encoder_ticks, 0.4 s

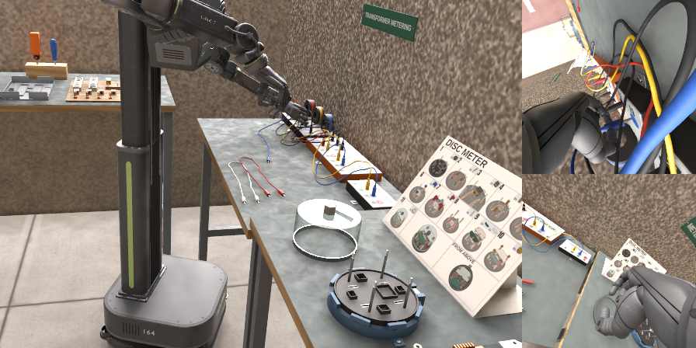R joints 21 112 -32 135 74 -37 39, 396 -342 352, 0 0 -100, 98 17 0, 12, tips 14 22 91, 14 57 92, 5 37 62, -8 34 55, -18 33 50. L joints -12 45 -2 68 -30 35 -9, 467 472 74, 87 29 -39, -32 95 -3, 1, tips 15 -29 90, 17 -48 92, 5 -37 53, -8 -36 47, -18 -35 43. Torso joints 866. Base. Camera 539 -1632 731, -11 91 -40, 98 16 8
2287,3320,1686,3589,2889,1627,2497,12,14,22,91,14,57,92,5,37,62,-8,34,55,-18,33,50,1910,2559,2028,2826,1712,2451,1950,1,15,-29,90,17,-48,92,5,-37,53,-8,-36,47,-18,-35,43,866,0,0,2048

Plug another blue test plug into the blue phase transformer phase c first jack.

2287,3320,1686,3589,2890,1627,2496,12,14,21,91,15,57,92,5,37,62,-8,33,55,-18,33,50,1947,2563,2010,2789,1707,2463,1958,0,16,-37,86,17,-39,87,5,-37,53,-8,-36,48,-18,-35,43,866,0,0,2048
